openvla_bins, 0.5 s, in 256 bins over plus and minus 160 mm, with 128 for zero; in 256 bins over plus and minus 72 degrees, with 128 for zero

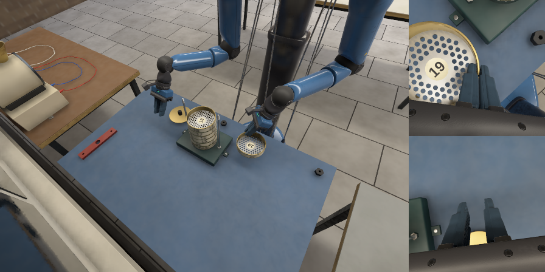R -217 -116 951, -23 84 48, -80 -45 40, 24. L 196 -18 875, -38 56 73, -6 -80 59, 5. Base. Camera 800, -8 -58 -81

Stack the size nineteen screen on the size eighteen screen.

128 128 128 128 128 128 66 93 45 90 130 136 142 0 128 128 128
